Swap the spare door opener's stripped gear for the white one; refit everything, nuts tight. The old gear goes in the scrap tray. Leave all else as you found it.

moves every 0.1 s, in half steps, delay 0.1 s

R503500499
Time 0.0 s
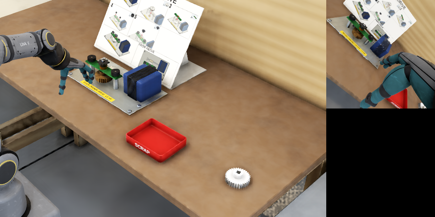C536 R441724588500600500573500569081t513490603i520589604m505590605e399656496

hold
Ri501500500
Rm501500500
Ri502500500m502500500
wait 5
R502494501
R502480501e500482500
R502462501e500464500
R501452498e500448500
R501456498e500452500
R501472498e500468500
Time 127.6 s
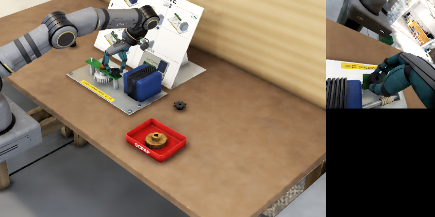C536 R466745644499600498400498494023t513520604i520556605m505555605e430688605

R503500499500548500500
R503500499500596500500e489438452
R503500499500634500500
R503500499500646500500t504516496i498489497
R503500499500648500500
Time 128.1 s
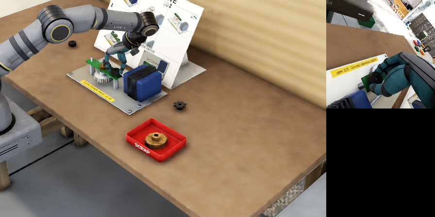C536 R466745644498600498410499544023t512520604i520556605m505555605e428680599

R504498497502648501500
R502498496502648501500
R502500496502648501500
R500500496500650500500
R500500496500644500500
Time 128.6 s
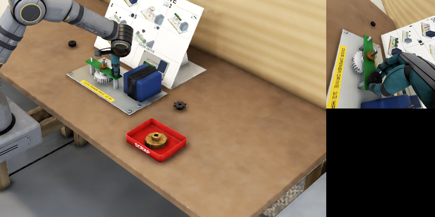C536 R467745644498600501497499600023t514520604i520556605m505555605e413660588

R500500496500622500500
R499500497500598500500
R499500497500578500500
R498500499500570500500t501516495
R498502499500566500500
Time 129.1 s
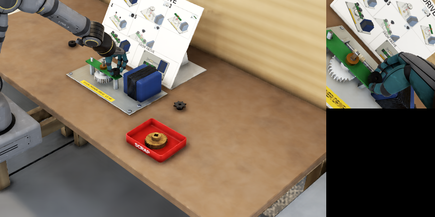C536 R467745643499600502570499571023t514521604i520556606m505555605e398652589

R498502499500564500500
R498502499500564500500
R498500499498564499500e440514573
R498502499498568499500
R499502497498590499500
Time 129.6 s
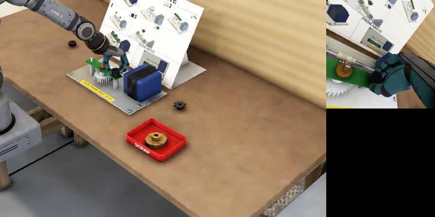C536 R466745643499600503595500532022t513521604i520557606m505556605e387653600

R498500499498618499500t503514496i498488496
R498498499496638498500
R499498502496646498500
R497500501496648498500
R497500501498648499500
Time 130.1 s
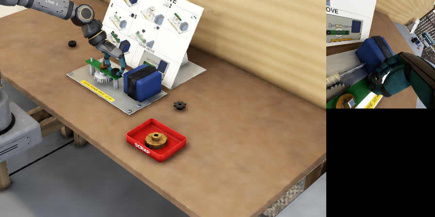C536 R466745643502600501585499447022t513520604i520556605m505555606e373668625

R499500502500648500500
R499500502500646500500
R499500502500646500500
R499500502499638502500
R499500502499600502500
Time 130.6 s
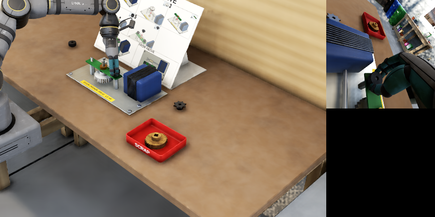C536 R466745644503600499493499400023t513520604i520556605m505555605e391689636

hold
hold
hold
R501500498501500503500
hold
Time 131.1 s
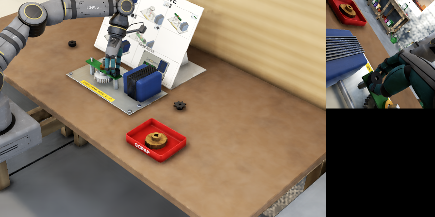C536 R466745644502600497461498408023t513520604i520556605m505555605e403694634

hold
R500498500t502512498i499492498m500497499
R500496500500492500500t500504499i500497499m500499499
R501492498500454500500t500499500i500501500m500501500
R503488499499406502500t500499500i500501500m500501500
R502486496499370502500t500498500i500502500m500502500
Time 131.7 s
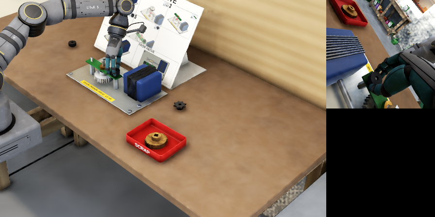C536 R466745644501600498467498406025t513519604i520557605m505555605e402693634

R501484498498356504500t500498500i500502500m500502500e367428497
R502488496498352504500t500496500i500504500m500504500
R502492496497352501500t500497500m500505500
R504498497497352501500t500499500
R501500498499352502500
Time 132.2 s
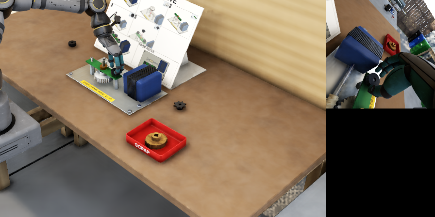C536 R466742643500600499561499421033t513516604i520561605m505560606e378678632

R502502501499352502500m501501500
R500504500501356503500
R502502501502374501500
R502498501502396501500
R504494502503414499500e569466401
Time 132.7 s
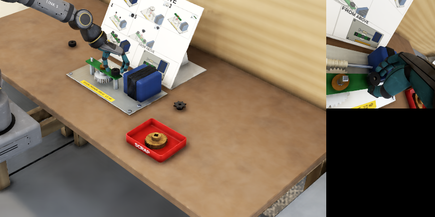C536 R466744643499600498599501513034t513516604i520562605m505562605e380656609

R504492502501420498500
R503494499501424498500e551490436
R503494499502424501500
R504494502502424501500
R503494504504414502500
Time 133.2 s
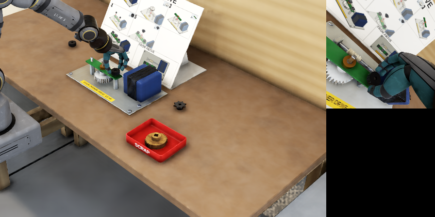C536 R466743643501600497574501567034t513516604i520562605m506562605e393651592

R504496505504394502500
R503496504503372504500
R503498504503358504500
R502498501503352504500
R500500500503352504500
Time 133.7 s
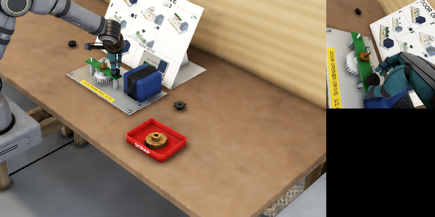C536 R466742644501600498504502600034t513516604i520562605m506562605e406656590

R501502498501352503500
R499506497501354503500
R499508497499354502500t500504500i500495500m500495500
R499514497499354502500i500494500
R498514499499372502500t500504500m500494500
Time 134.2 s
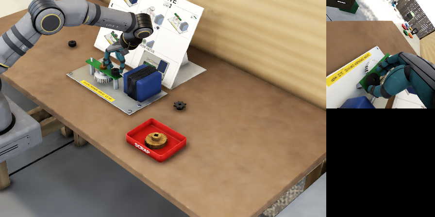C536 R466743644500600500414500550033t513516604i520561606m506562605e425674598

R498510499499416502500t500504501i500494500m500494500
Rt499499501i499499500m500494500
Rt499504499i499497499m500498499
R503502499500516500500t500511497i499495498m500497498
R503502499500562500500t501516496i499493498m500496497
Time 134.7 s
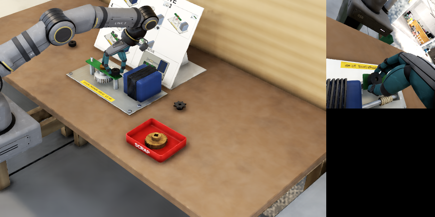C536 R466745644500600500400500494026t513517605i520556606m506555606e428685606

R503500499500606500500t501512497i499495498m500496498e481432454
R503498499500636500500i499494498
R502498501500644500500t502513497i499493498m499495498
R503498499500648500500t502515496m499494498
R503498499500648500500i499492498
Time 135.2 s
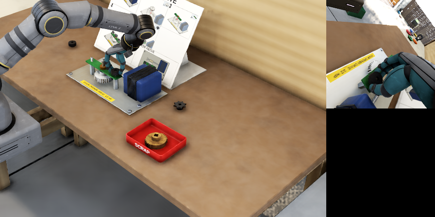C536 R466745644500600500420500560023t512520604i520556605m505555605e424672597

R503498499500648500500
R501498498500646500500t502515496
R502500496500646500500
R502500496500636500500
R502498496501614498500
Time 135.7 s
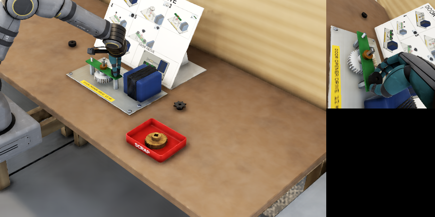C536 R466745644499600500516500599023t512520604i521555605m505555605e406656590

R499500497499592497500
R499500497498578499500
R501500498498574499500
R500500500500572500500
R500502500498572499500e440512573
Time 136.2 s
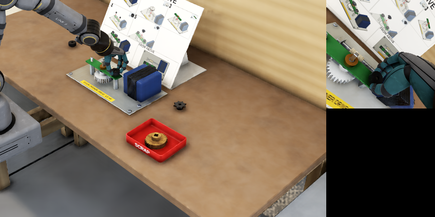C536 R466745643499600500578501563022t512521604i521557605m505556605e394652593

R500500500498572499500t503513497i497490498m500493498
R501502498496580500500
R501500498496602500500e416566625
R501498498496626500500
R500498500495642497500
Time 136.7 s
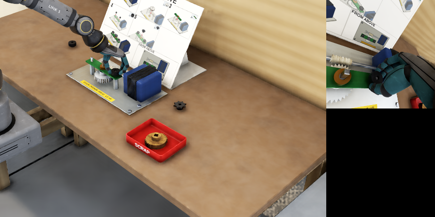C536 R466745643498600502599502510023t514521604i520557606m505555605e380657611

R498498499495646497500
R498500499496648500500
R499502497497648501500
R498500499499648502500
R497500501497646501500
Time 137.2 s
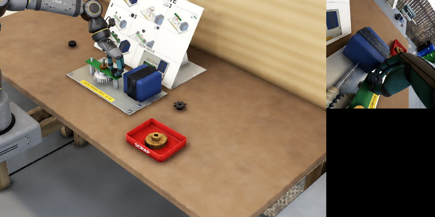C536 R466745643500600501557501418023t513520604i520556606m505555605e378680634

R499500502499646502500
R499500502498628504500
R500500500498584504500
R498500499
hold
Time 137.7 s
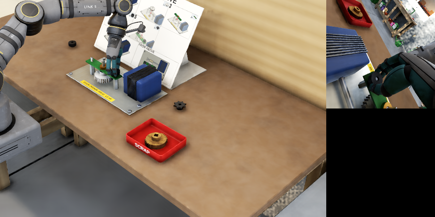C536 R466745644501600500465501406023t513520604i520556606m505555605e403694634

hold
hold
R500498500t501509498i499495499m500497499
R500496500500492500500t500502500i500499500m500499500
R501494498500452500500t500499500i500501500m500501500
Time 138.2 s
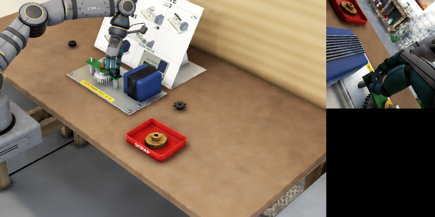C536 R466745644500600500461500408023t513520604i520556606m505555605e404694633

R501490498500406500500t500498500i500501500m500501500
R501486498500370500500t500498500i500502500m500502500
R501484498500356500500t500498500i500502500m500502500e366428499
R501488498500352500500t500497500i500506499m500506499
R502494496498352499500t499499500i500505499
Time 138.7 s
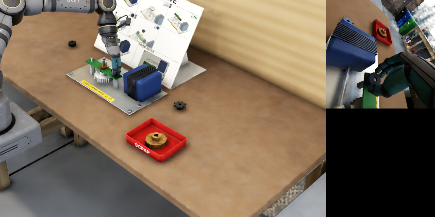C536 R466743644499600501533501406029t513517605i520559606m504558606e387685635

R502498496498352499500i500503500m501504500
R501500498499352497500
R503500499501352498500
R500504500501356498500i500499500
R502502501501374498500
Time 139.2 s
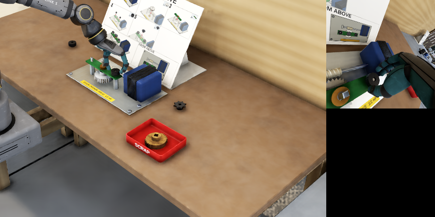C536 R466743643499600500599501485034t513516605i520563606m505563605e374664621

R502498501501396498500
R504494502503414499500e570466399
R504492502503422499500
R502494501503422499500
R504492500503422499500e547498452
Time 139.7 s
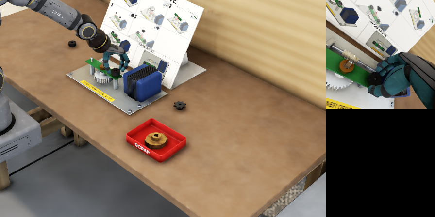C536 R466744643499600499584501554034t513516605i520562606m505563605e389652597

R504492502503422499500
R504494505503412499500
R502498505502390501500
R503498504502370501500
R501500503504358502500
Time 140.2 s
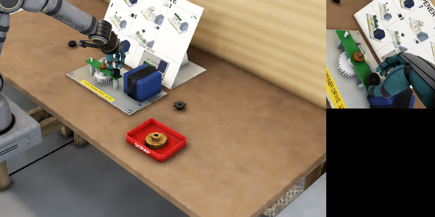C536 R466743644500600499533501595034t513516605i520562606m505563605e399653591

R502500501504354502500
R501500498501352503500
R501502498499352502500
R499506497499352502500
R498510499499354502500t500505500i500494500m500495500
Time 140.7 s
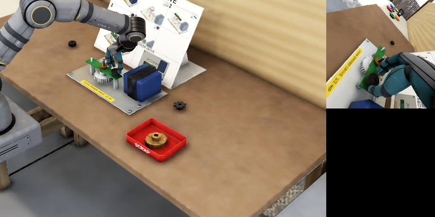C536 R466743644501600500432500574034t513516605i520562606m505563605e418666595

R499514497500354500500
R499514497498376499500t500505500i500493500m500495500
R498510499497420501500t500499500i500493500m500495500
Rt500499500i500498500m500495500
Ri500499499m500495500
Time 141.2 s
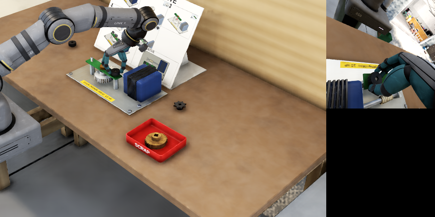C536 R466745644500600500400500495026t513518605i520557606m505556605e428684606

R503500499500520500500t500502500i500497499m500499500
R503500499501568498500t500508499i499492499m500498499
R503500499501612498500t501514497i499490498m500495498
R503500499500638500500t502518495i498488496m500492496
R503498499499646502500e447406446
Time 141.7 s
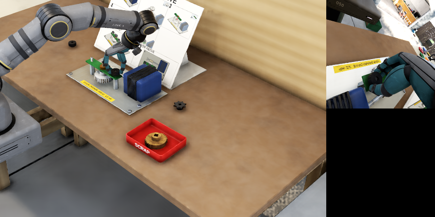C536 R466745644501600500406501533023t511519605i521555606m506555606e427680602

R504498497499648502500t504518495i498488496m499491496
R504498497500650500500i498488497m499492497
R502498496500650500500i498489497
R503498495500650500500
R501498494500650500500
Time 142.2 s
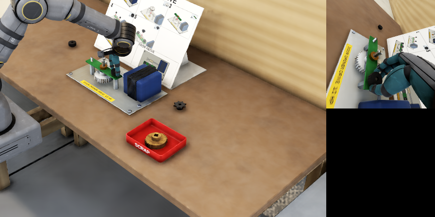C536 R467745644500600499484501599022t511519604i521554606m505554605e413661593

R501498494501638498500
R498498495501616498500
R498500495501594498500t505518495i497488496
R497500496500582500500
R497500496500578500500
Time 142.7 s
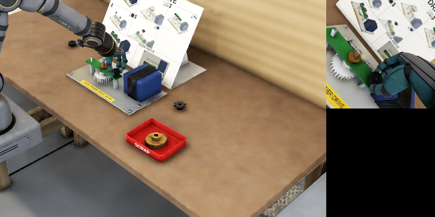C536 R467745644500600499566501575022t512520604i521555606m505554605e397653591

R496500498500576500500
R496500498500576500500e435514574
R498500499500576500500
R498502499498592499500
R498500499498614499500e408578635
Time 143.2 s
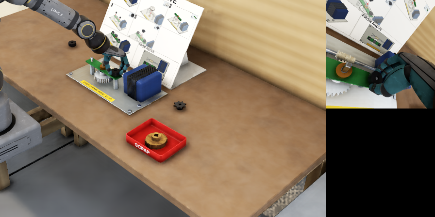C536 R467746643499600500596501528022t513521604i520556606m505554605e386654603

R497498501499634497500
R497496501499644497500
R498498499499648497500
R498500499498650499500
R498502499500650500500t506516496i498486496
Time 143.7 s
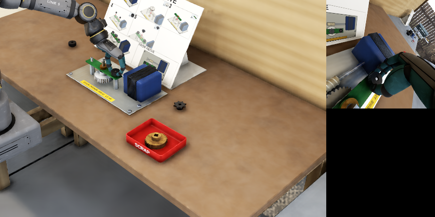C536 R466745643500600500577500436022t512521604i520556606m506555606e373674630

R499500502500648500500
R499500502502648501500
R501500503502646501500
R502500501501616503500
R502500501501570503500
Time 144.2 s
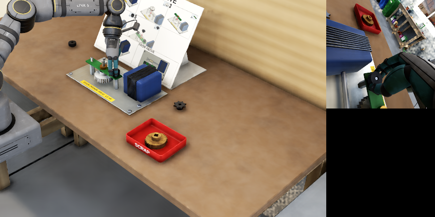C536 R466745644501600500480500402022t513520604i520556606m505554605e395692636

hold
hold
hold
R503498499i498487496
Rt501508499i499494499m500496499
R503496499500492500500t500499500i500501500m500501500
